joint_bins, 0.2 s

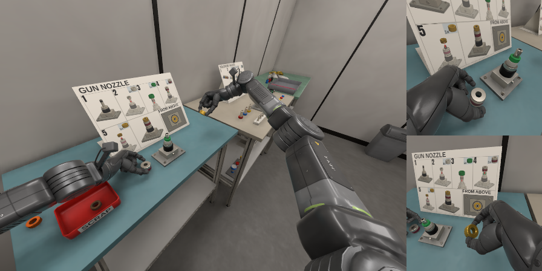R joints 100 49 -72 43 124 -80 -8, 634 -348 157, -20 64 -75, 95 30 0, 15, tips 14 26 124, 15 66 125, 7 45 62, -10 43 56, -22 42 51. L joints 87 33 -86 106 46 -44 102, 549 -49 26, -1 -70 -71, -100 2 0, 33, tips 15 -14 125, 15 -80 126, 6 -44 74, -10 -40 66, -22 -39 59. Torso joints 190. Base. Camera 152 -47 438, 68 -44 -59, -49 -87 8

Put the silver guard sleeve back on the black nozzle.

128 128 128 128 128 128 128 1 128 128 128 128 128 128 128 128 128 128 128 128 128 128 128 127 127 128 127 126 128 129 86 128 128 128 128 128 128 128 128 128 128 128 128 128 128 128 128 128 128 128
